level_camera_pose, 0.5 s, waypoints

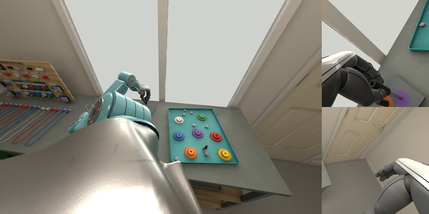R 408 72 -62, 0 100 0, 95 0 32, 96, tips 15 -12 123, 21 106 124, 4 106 125. L -105 454 585, 0 100 0, -53 0 -85, 9, tips 15 -34 124, 24 -58 125, 6 -57 125. Base. Head 71 42. Camera 577, 0 66 75, 100 0 0
R602518234500600500595500532096t500500500i500500500m500500500 L474614396500600500447500415009t500500500i500500500m500500500 B500500500 E500500

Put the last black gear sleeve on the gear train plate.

L474619396500600500447500415000t502486495i498508497m499508497
